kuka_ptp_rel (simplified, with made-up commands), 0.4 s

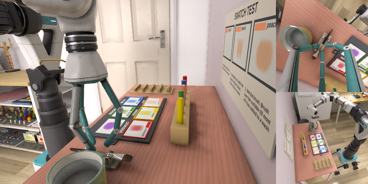R joints 108 68 -109 99 -92 82 119, 526 -367 805, 3 -7 -100, -4 100 -7, 27, tips 0 -17 199, 17 12 200, -18 12 200. Torso joints 250. Camera 732 -633 1024, -33 89 -31, 95 32 -7

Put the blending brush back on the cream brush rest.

PTP_REL {A1 6.87, A2 1.30, A3 2.63, A4 4.09, A5 3.72, A6 8.46, A7 2.25}
GRIP(28.5)
SET_index({index_x 1.1, index_y -1.0, index_z -0.1})
SET_middle({middle_x -0.8, middle_y -1.0, middle_z 0.0})
